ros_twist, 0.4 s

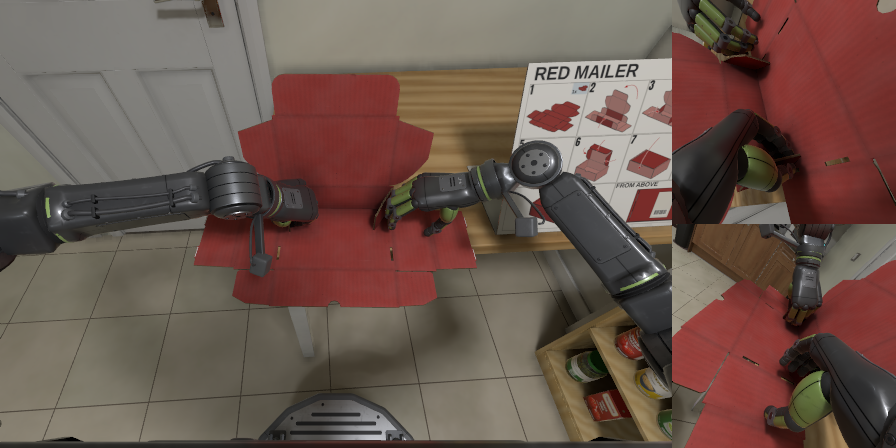R 448 -143 833, 4 27 -96, 11 96 27, 57, tips 15 11 124, 21 83 125, 4 83 125, -13 83 122, -28 86 109. L 473 90 818, 38 30 -88, -33 93 17, 0, tips 14 -36 124, 22 -49 122, 5 -51 123, -10 -43 56, -22 -42 51. Base. Head 0 54. Camera 92 -1 1333, 59 0 -81, 0 -100 0

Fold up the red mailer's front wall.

right_twist: {linear: {x: -0.095, y: -0.102, z: 0.023}, angular: {x: 0.12, y: -0.03, z: -0.09}}
right_gripper: {position: 0.058}
right_thumb: {thumb_x: 0.000, thumb_y: 0.000, thumb_z: 0.000}
right_index: {index_x: 0.000, index_y: 0.000, index_z: 0.000}
right_middle: {middle_x: 0.000, middle_y: 0.000, middle_z: 0.000}
right_ring: {ring_x: 0.000, ring_y: 0.000, ring_z: 0.000}
right_little: {little_x: 0.001, little_y: -0.003, little_z: 0.000}
left_twist: {linear: {x: 0.000, y: -0.002, z: 0.000}, angular: {x: 0.00, y: 0.00, z: 0.00}}
left_gripper: {position: 0.000}
left_thumb: {thumb_x: 0.000, thumb_y: 0.000, thumb_z: 0.000}
left_index: {index_x: 0.000, index_y: 0.000, index_z: 0.000}
left_middle: {middle_x: 0.000, middle_y: 0.000, middle_z: 0.000}
left_ring: {ring_x: 0.000, ring_y: 0.000, ring_z: 0.000}
left_little: {little_x: 0.000, little_y: 0.000, little_z: 0.000}
cmd_vel: {linear: {x: 0.000, y: 0.000}, angular: {z: 0.000}}
head: {pan: 0.00, tilt: 0.00}
